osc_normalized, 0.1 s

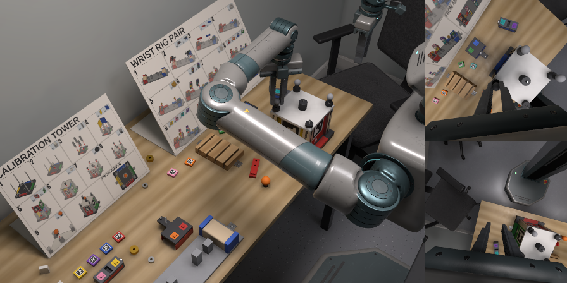R 382 -341 257, 0 0 -100, -11 99 0, 32. L 520 -59 188, 0 0 -100, -70 -71 0, 20. Base. Camera -118 1027 1275, 45 -54 -71, -78 -62 -3

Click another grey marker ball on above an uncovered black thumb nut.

[0.000, 0.000, 0.000, 0.000, 0.000, 0.000, 0.50, -0.002, 0.002, -0.017, 0.000, 0.000, 0.000, 1.00, 0.000, 0.000, 0.000]
